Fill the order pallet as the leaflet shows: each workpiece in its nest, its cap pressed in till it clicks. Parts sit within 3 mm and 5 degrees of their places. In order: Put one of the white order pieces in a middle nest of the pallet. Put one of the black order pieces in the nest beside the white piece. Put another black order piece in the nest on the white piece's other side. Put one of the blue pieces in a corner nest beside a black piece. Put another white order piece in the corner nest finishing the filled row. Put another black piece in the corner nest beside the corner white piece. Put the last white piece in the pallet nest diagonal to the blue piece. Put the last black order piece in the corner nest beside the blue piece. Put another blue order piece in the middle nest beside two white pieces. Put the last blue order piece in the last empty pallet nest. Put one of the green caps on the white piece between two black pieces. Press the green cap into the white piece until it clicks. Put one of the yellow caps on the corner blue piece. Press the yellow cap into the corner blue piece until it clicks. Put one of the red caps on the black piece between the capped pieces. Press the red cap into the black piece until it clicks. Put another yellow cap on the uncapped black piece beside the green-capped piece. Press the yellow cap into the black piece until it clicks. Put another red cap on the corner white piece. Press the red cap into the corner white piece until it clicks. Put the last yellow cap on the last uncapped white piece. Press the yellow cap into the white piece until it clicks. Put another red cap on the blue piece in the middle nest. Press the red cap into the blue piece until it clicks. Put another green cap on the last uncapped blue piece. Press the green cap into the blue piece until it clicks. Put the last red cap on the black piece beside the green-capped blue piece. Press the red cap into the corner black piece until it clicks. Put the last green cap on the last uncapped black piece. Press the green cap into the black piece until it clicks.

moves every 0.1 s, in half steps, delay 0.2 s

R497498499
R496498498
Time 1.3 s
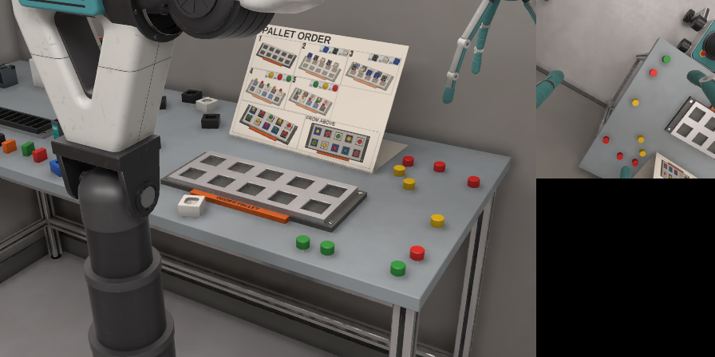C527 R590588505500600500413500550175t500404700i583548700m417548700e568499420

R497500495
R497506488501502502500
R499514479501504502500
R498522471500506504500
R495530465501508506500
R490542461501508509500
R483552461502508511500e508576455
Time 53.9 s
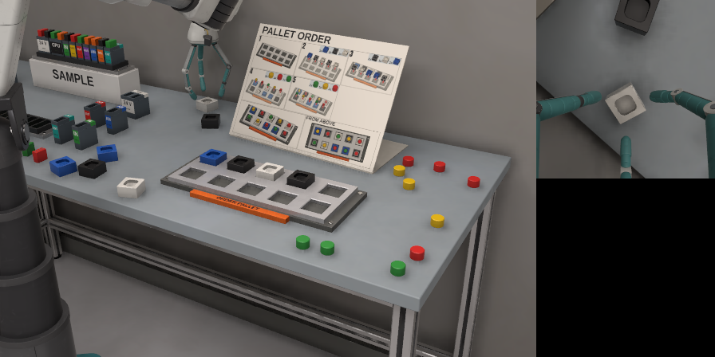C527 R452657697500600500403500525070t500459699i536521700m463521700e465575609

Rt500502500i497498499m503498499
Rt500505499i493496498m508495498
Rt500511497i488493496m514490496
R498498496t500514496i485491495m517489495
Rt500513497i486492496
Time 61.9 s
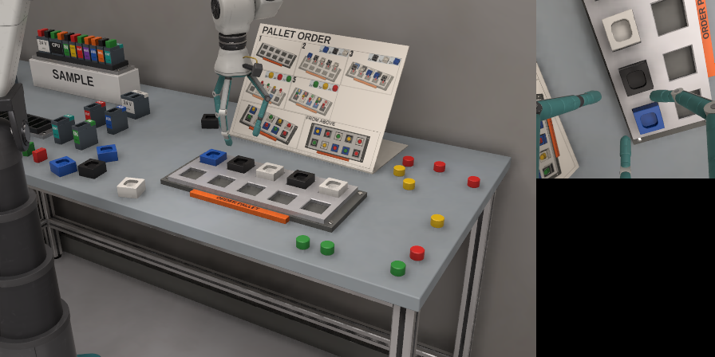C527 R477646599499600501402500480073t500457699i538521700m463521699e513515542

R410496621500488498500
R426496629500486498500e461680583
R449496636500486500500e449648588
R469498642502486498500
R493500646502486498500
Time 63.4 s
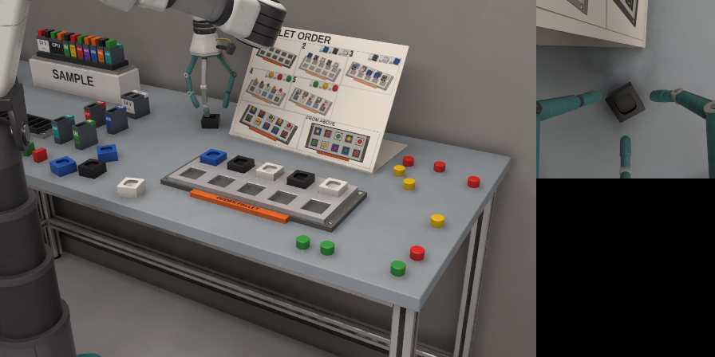C527 R458655665500600499410500456073t500457699i538521700m463521699e492578583

hold
R500526498t500506500i495497500m505497500
R500548498t500511500i490495500m510495500
R498550496t500512500i489494500m511494500
Rt500506500i495497500m505497500
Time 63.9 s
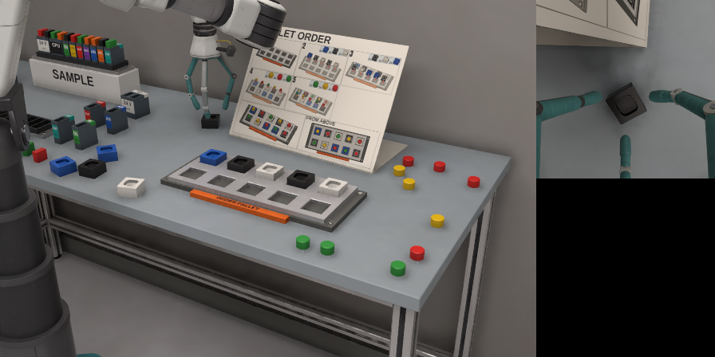C527 R458657665500600500410500456067t500460699i535520700m465520700e492578583

Rt500504499i494497499m506497499
Rt500509498i489494497m511493497
Rt500514496i484491495m517489495
Rt500513497i486492496
Rm516489495
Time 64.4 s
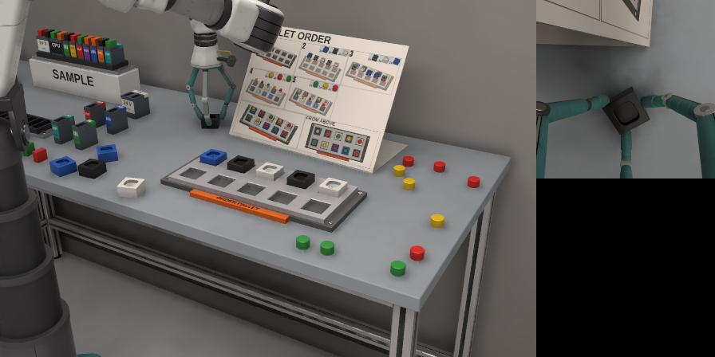C527 R458663665500600500410500456047t500469699i524514699m474517699e491580582

R498494498m515488495
R498480498
R496460494
R490436471500502500500
R483424440500506500500
R473432404500510500500
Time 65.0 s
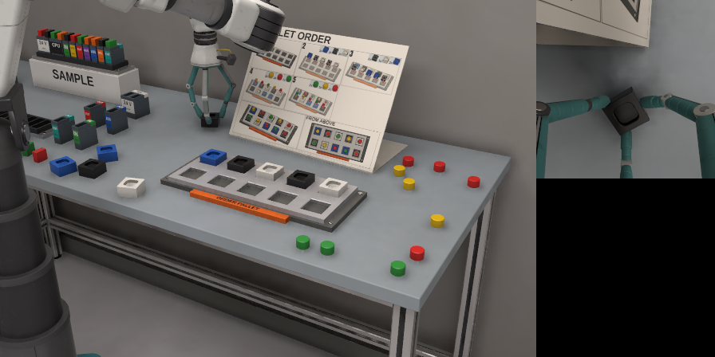C527 R458661665500600500410500456046t500470699i524514698m474516699e491579582

R465452379500512500500
R463472363500512502500m515487495
R465486357498512502500
R477494354498512502500
R493496353498512500500
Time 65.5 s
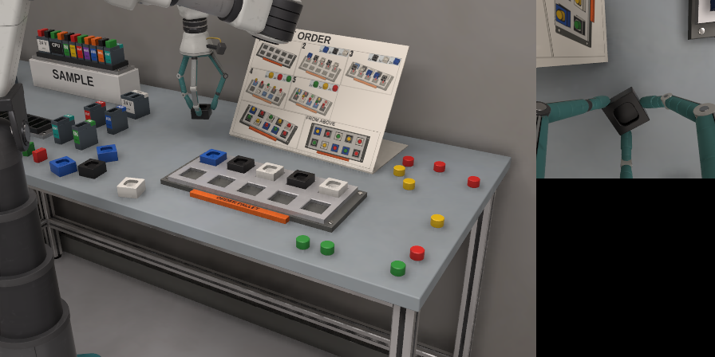C527 R453650648501600501408501462046t500470699i524514698m474516699e501572572

R513496355498512500500
R533496356498512502500
R553496364498512502500
R568498371498512502500
R580496380498512502500m515486495
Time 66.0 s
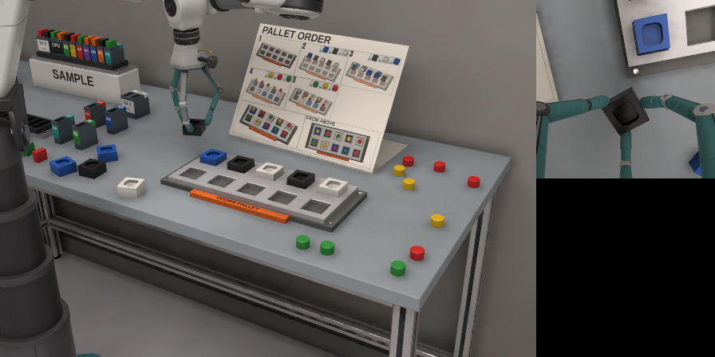C527 R454649616500600501404501470046t500470699i523514698m473516699e514548553

R589496385498512502500
R597496389498512500500
R601496392498512500500i489493497
R601496392500512500500
R601496392500512500500
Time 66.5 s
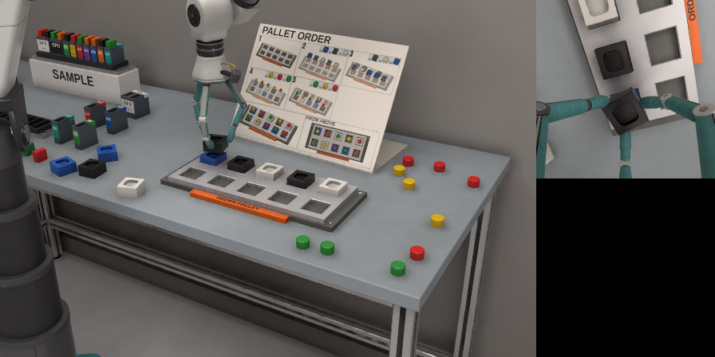C527 R471650592500600500402500478046t500469699i523514698m473515699e512511543

R601496392500514500500
R601496394500514500500e478442448
R603496394500512500500e485462433
R603498392500512498500e491480415
R603498392500512498500
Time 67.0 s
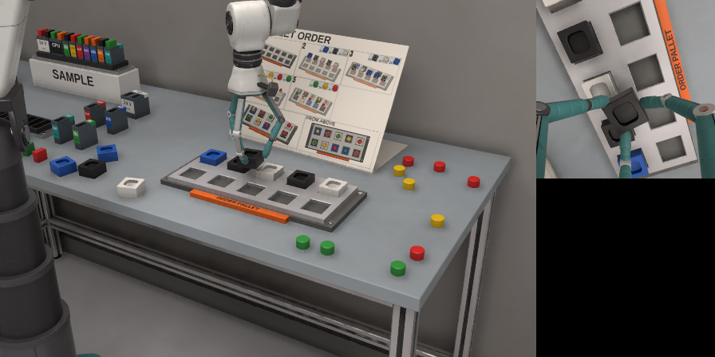C527 R492649571499600500401499487046t500469699i523514698m473515699e506494534

R599500391500512498500
R597506393500512500500
R590514399500512500500
R571528419500512500500
R546534445500510498500
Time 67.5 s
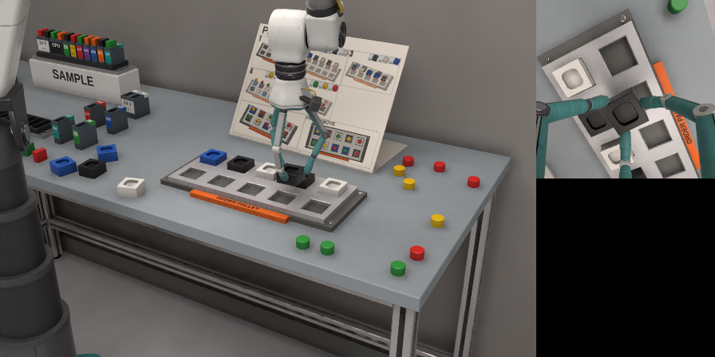C527 R513650550500600500400500496046t500469699i523514698m473515699e504495513

R522528472
R509516489498504498500
Ri490493497
hold
hold
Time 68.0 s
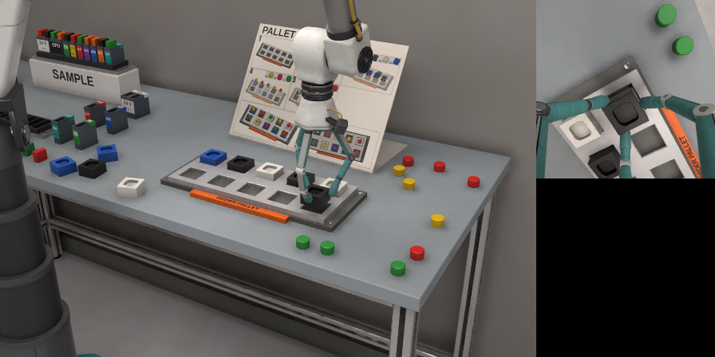C527 R521655540500600500400500501046t500469699i523514698m473515699e505499508

hold
hold
hold
R496496506
hold
hold
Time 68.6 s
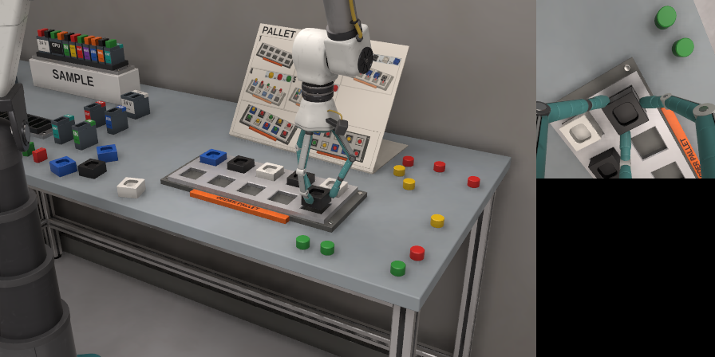C527 R521655540500600500400500502046t500469699i523514698m473515699e505499508

R496498502i491493497
hold
hold
R496500502502500500500
R496504502
R498510500
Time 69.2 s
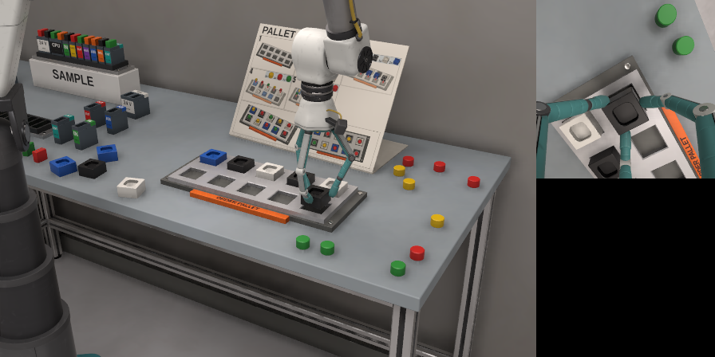C527 R521655541500600500400500502046t500469699i523513698m473515699e505499509

R498514500
R498518502t499513497i491494498m516486495
R498520502
hold
R496508500
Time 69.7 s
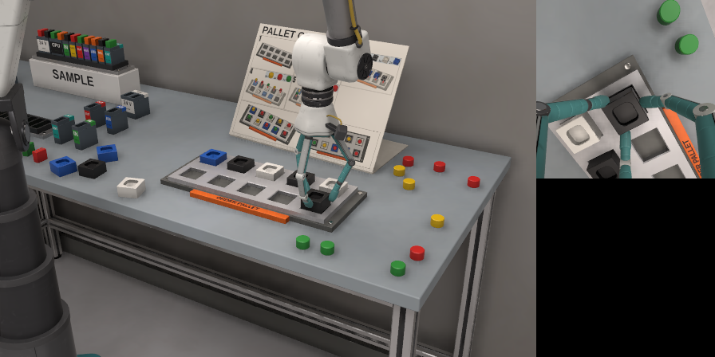C527 R521659541500600501400500502046t500469699i524513699m473515699e506502509

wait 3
R498498502
hold
Rt499510498i494496498m511489496
Rt500503499i498499499m504496499
R496496502t500499500i501500500m499500500
Rt500499500i501500500m499501500
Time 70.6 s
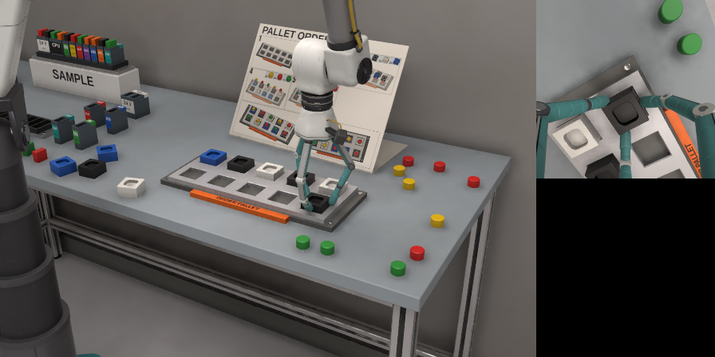C527 R521660541500600501400500502049t500467699i525514699m472516699e507503510

Rt500499500i501501500m498501500
R496494502t500498500i502501500m498501500
R496488502t500495500i506504500m495502500
R498476502t500488500i511507500m492505500e494498479
R498460500t500491501i510506501
R496438500t500496501
R496418500t500501500
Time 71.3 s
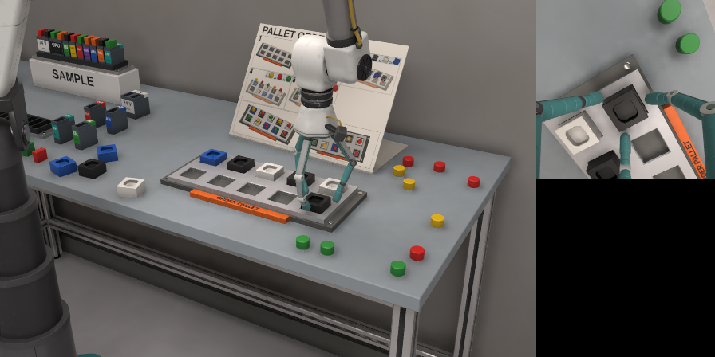C527 R521657541500600501400500502071t500456699i535520699m464521699e506501508

R496416502
R496428502
R498452500
hold
hold
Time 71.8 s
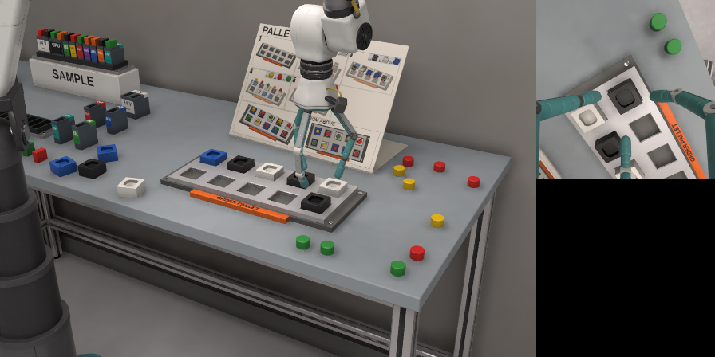C527 R521643541501600501400500502073t500457699i537521700m463521699e499491502

hold
hold
R498498502
hold
hold
R500498502
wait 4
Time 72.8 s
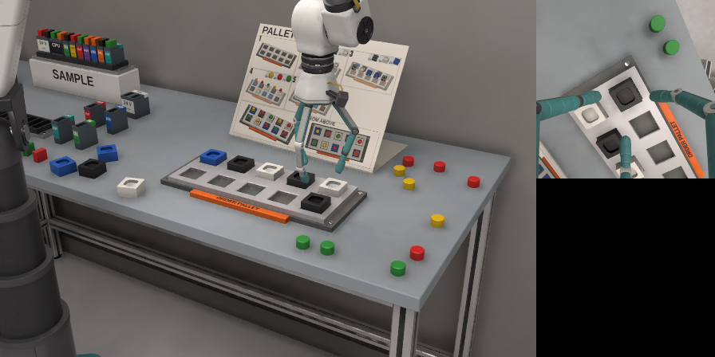C527 R521642541500600501400500502073t500457699i537521700m463521699e498490502

B494497500
B485490500
B473481500
B464474499
R506504496 B456468499
B450464499
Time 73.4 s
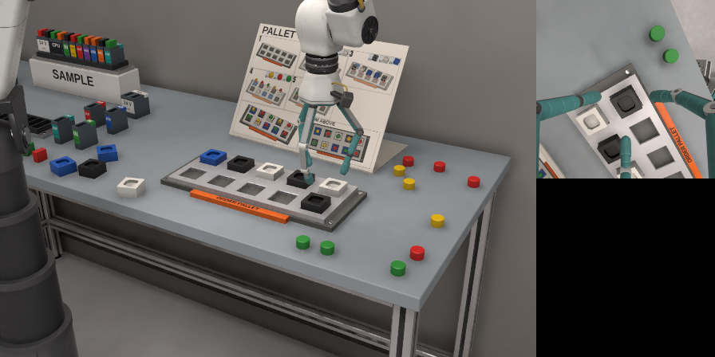C527 R526641534501600500400501502073t500457699i537521700m463521699e506491493

B446462500
B446463500
B448465499
B453468499
B460473499
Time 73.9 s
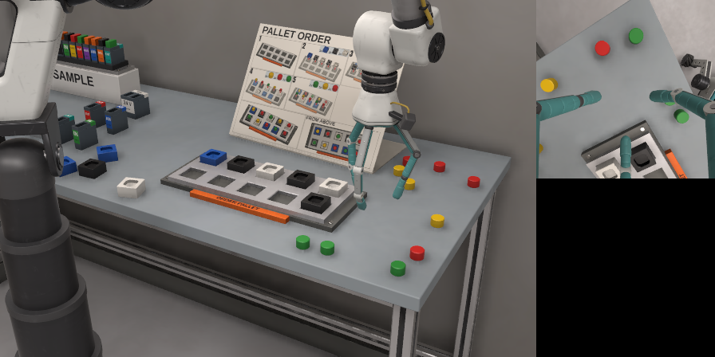C527 R548642512500600501400500502073t500457699i537521700m463521699e524491473

B469479499
B480486500
B491493500
hold
hold
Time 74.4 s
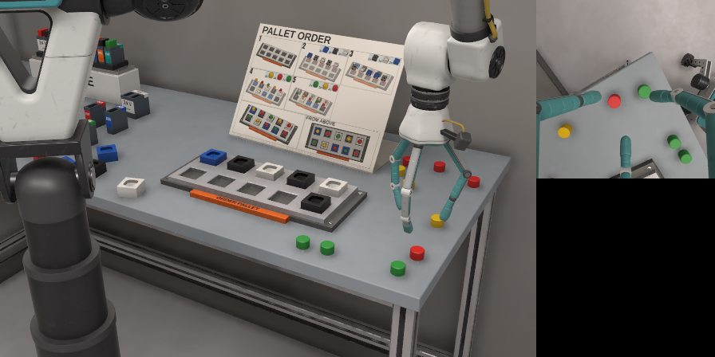C527 R563642493500600501400500502073t500457699i537521700m463521699e539490455

hold
hold
hold
hold
hold
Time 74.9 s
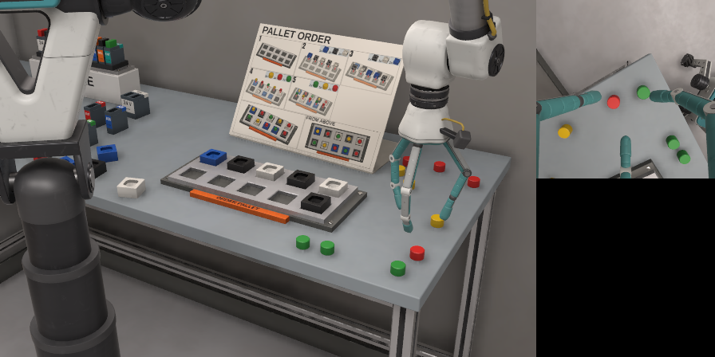C527 R562642493500600501400500502073t500457699i537521700m463521699e539490455

hold
hold
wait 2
Re503518482
Re502526470
R496498502e502530466
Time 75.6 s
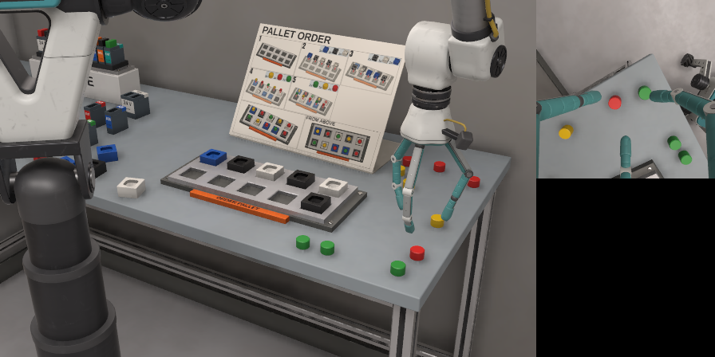C527 R562642494500600501400500502073t500457699i537521700m463521699e539491454

R485498511500502500500e507516492
R470500526
R444502550498504500500
R420504572498504500500
R401506589500506500500
